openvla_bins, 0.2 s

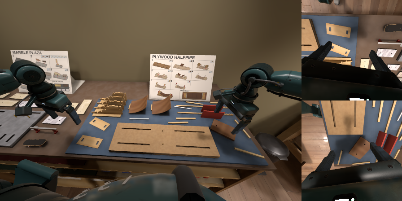R 315 83 465, 1 75 66, -17 -65 74, 102. L -356 75 462, 1 75 66, -97 -16 20, 110. Base. Head 15 41. Camera 1377, 0 -75 -66

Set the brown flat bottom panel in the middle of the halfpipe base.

143 137 148 127 163 159 236 126 129 128 128 128 128 255 128 128 128 128 128
